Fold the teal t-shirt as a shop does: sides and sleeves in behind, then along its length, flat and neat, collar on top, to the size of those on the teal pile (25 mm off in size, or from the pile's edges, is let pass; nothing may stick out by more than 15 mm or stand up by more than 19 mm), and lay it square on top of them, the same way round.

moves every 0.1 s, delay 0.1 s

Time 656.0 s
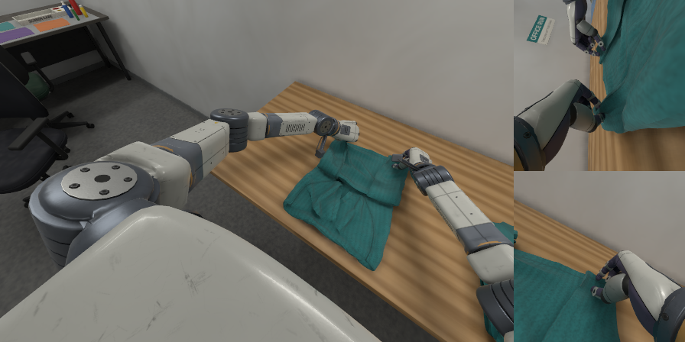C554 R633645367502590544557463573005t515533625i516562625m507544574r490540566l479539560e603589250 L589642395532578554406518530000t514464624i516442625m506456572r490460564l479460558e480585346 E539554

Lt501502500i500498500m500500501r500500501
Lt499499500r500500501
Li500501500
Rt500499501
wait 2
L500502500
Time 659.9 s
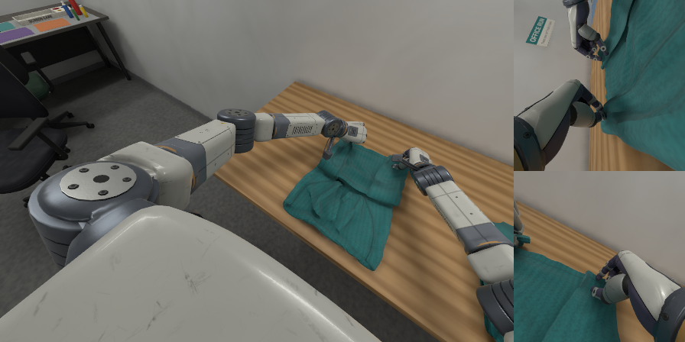C554 R633645367502590544557463573006t515532624i516562625m507544574r490540566l479539560e603589250 L595641392532578554406518530000t514461625i517447626m506455563r490457556l478458551e485584345 E539554

hold
L495498504
L490496507e491495506
L486495510
L486495509
L487496509
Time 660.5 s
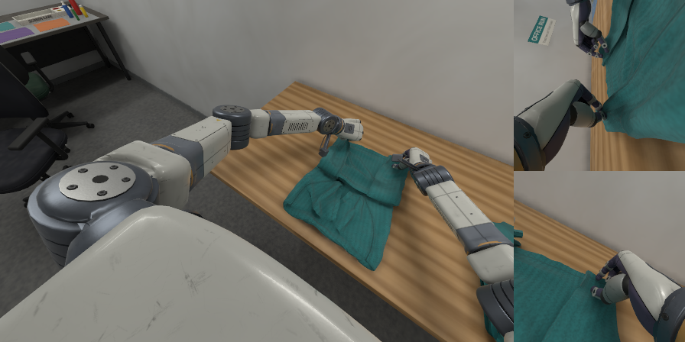C554 R633645367502590544557463573006t515532624i516562625m507544574r490540566l479539560e604589249 L591639395532577554406518530000t514461625i517447626m506455563r490457556l478458551e481582347 E539554

L487496509
L487496509
L487496509
L488496508
L488496507
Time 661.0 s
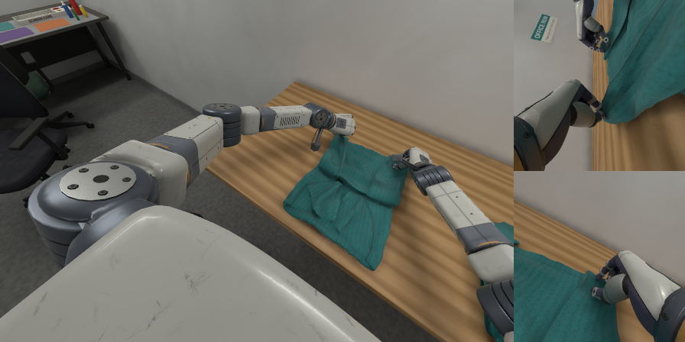C554 R633645367502590544557463573006t515532624i516562625m507544574r490540566l479539560e604589249 L584637399532578554406518530000t515461625i517447626m506455563r490457556l478458551e475582348 E539554

Rt499500500 L489496506
L492495505
L496493502
L500491499
Rt500499500 L504490496
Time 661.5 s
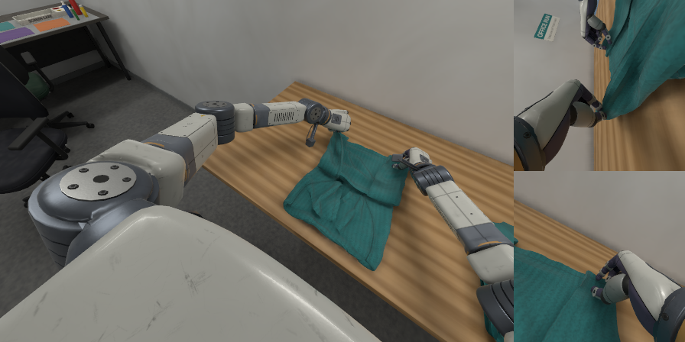C554 R633645367502590544557463573005t515532624i516562625m507544574r490540566l479539560e604589249 L581634401532578554406518530000t515461625i517447626m506455563r490457556l478458551e472581350 E539554

L506490494
L507491493
L507491493e502490503
L507491493
L508493493
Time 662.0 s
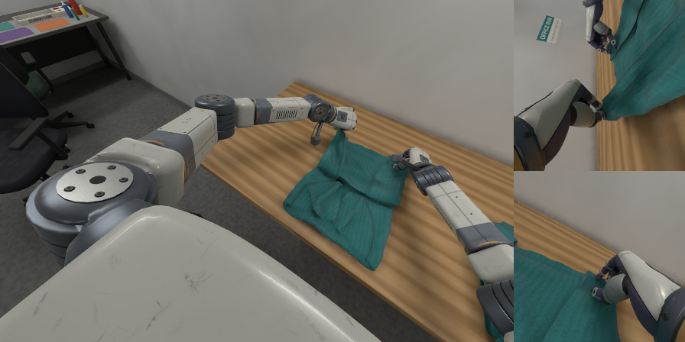C554 R633645367502590544557463573005t515532624i516562625m507544574r490540566l479539560e603589249 L584629398532577554406518530000t515461625i517447626m506455563r490457556l478458551e472577351 E539554

L509499493
L511503493
L512507493
L512509494
L512510494
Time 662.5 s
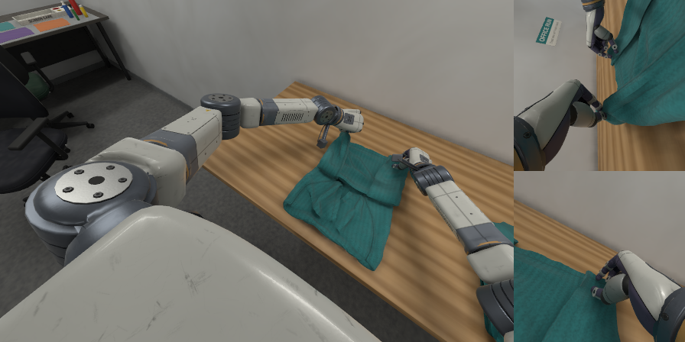C554 R633645367502590544557463573005t515532624i516562625m507544574r490540566l479539560e603589250 L589631394532578554406518530000t514461625i517447626m506455563r490457556l478458551e477578350 E539554

L512510493
L512510493
L512509494
L511509494
L510509495
